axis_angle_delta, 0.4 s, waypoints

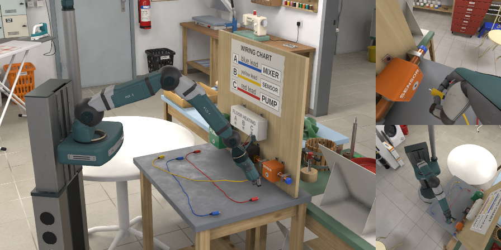R 710 170 881, 16 64 -75, 49 -71 -51, 2, tips 18 35 105, 19 58 107, 6 45 62. Base. Camera 738 -1739 1857, -15 92 -36, 99 16 -1

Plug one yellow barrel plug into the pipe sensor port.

position: 0.7 0.4 0.0; rotation: 0.07 -0.81 0.58 0.1; gripper: 0.0; thumb: 0.2 0.8 -0.2; index: 0.2 -1.0 -0.5; middle: 0.0 0.0 0.0
base: 0.0 0.0 0.0
